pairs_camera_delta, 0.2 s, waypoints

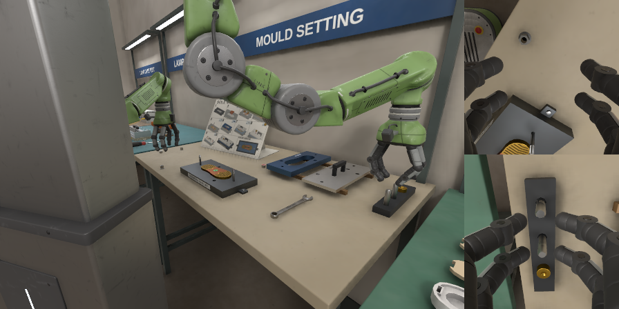R 416 58 568, 4 96 28, -60 -20 77, 25, tips 18 -20 146, 18 20 146, -18 20 147, -18 -20 146. L -280 -40 948, 4 96 29, 28 -29 92, 70, tips 18 43 147, 18 -43 147, -18 -43 147, -18 43 147. Base. Camera 325, -3 -96 -29

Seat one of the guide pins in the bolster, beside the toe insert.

R: position x=+2 y=+22 z=+8 rotation rx=+0.5 ry=-0.2 rz=+0.5 grip=+1 index index_x=+0 index_y=+0 index_z=+0 middle middle_x=+0 middle_y=+0 middle_z=+0 ring ring_x=+0 ring_y=+0 ring_z=+0 | L: position x=+0 y=+0 z=+0 grip=-1 thumb thumb_x=+0 thumb_y=+0 thumb_z=+0 index index_x=+0 index_y=-1 index_z=+0 middle middle_x=+0 middle_y=+0 middle_z=+0 ring ring_x=+0 ring_y=-1 ring_z=+0 | base forward=+0 left=+0 turn_left=+0.0
